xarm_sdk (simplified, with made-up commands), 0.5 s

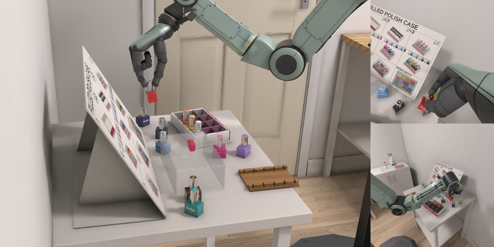R 646 -183 141, 0 27 -96, 100 4 1, 5, tips 20 39 148, 22 71 150, 8 54 76, -14 52 67. Base. Camera 865 1152 632, -22 -88 -42, -97 23 2
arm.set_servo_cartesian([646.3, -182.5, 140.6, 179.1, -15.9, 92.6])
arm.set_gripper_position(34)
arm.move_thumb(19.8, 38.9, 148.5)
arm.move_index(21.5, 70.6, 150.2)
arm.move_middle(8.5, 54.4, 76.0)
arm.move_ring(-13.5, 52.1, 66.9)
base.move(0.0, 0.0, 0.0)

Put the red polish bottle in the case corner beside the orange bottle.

arm.set_servo_cartesian([569.8, -170.9, 110.9, 183.0, -18.7, 96.7])
arm.set_gripper_position(0)
arm.move_thumb(20.7, 47.5, 146.3)
arm.move_index(23.3, 62.5, 147.1)
arm.move_middle(8.5, 54.5, 76.1)
arm.move_ring(-13.5, 52.1, 66.8)
base.move(-0.2, 0.0, 0.0)
